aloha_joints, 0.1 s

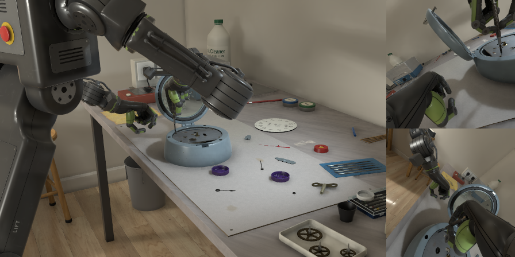R joints 34 44 -57 116 49 -53 3, 411 -78 120, 7 8 -99, 55 83 10, 0, tips 16 36 106, 19 53 108, 6 45 62, -10 43 56, -22 42 50. L joints 44 43 -92 103 -17 -37 98, 450 78 26, 22 -29 -93, -91 29 -31, 3, tips 17 -34 107, 18 -60 107, 6 -43 74, -10 -40 66, -21 -39 59. Torso joints 472. Base. Camera -620 -997 554, 73 60 -33, 62 -78 -4
[0.766, 0.752, -1.612, 1.793, -0.295, -0.640, 1.703, 0.03, 0.017, -0.034, 0.107, 0.018, -0.060, 0.107, 0.006, -0.043, 0.074, -0.010, -0.040, 0.066, -0.021, -0.039, 0.059, 0.601, 0.773, -0.999, 2.030, 0.858, -0.923, 0.049, 0.00, 0.016, 0.036, 0.106, 0.019, 0.053, 0.108, 0.006, 0.045, 0.062, -0.010, 0.043, 0.056, -0.022, 0.042, 0.050, 0.472, 0.000, 0.000, 0.000]

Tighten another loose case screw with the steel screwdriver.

[0.766, 0.753, -1.612, 1.794, -0.295, -0.640, 1.703, 0.03, 0.017, -0.034, 0.107, 0.018, -0.060, 0.107, 0.006, -0.043, 0.073, -0.010, -0.040, 0.066, -0.021, -0.039, 0.059, 0.745, 0.782, -1.083, 1.874, 1.337, -0.895, -0.525, 0.00, 0.018, 0.048, 0.099, 0.021, 0.041, 0.100, 0.006, 0.045, 0.062, -0.010, 0.043, 0.056, -0.021, 0.042, 0.050, 0.472, 0.000, 0.000, 0.000]
